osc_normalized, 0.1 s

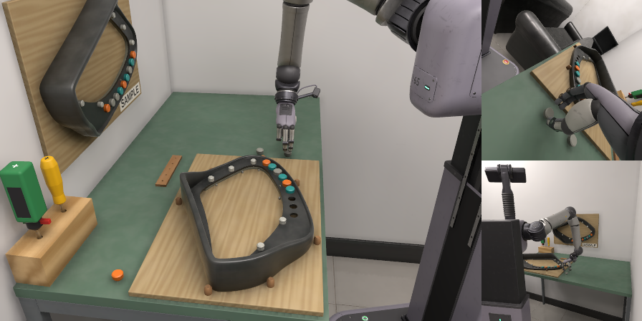R 308 -306 36, 0 0 -100, 28 96 0, 26, tips 13 20 105, 20 59 106, 5 58 105, -8 34 55. Base. Camera 571 729 583, -11 -87 -49, -99 13 -1

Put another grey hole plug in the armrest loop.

[-0.002, 0.001, -0.017, 0.000, 0.000, 0.000, 0.36, 0.000, 0.000, 0.000, 0.000, 0.000, 0.000, 0.000, 0.000, 0.000, 0.000, 0.000, 0.000, 0.000, 0.000, 0.000]
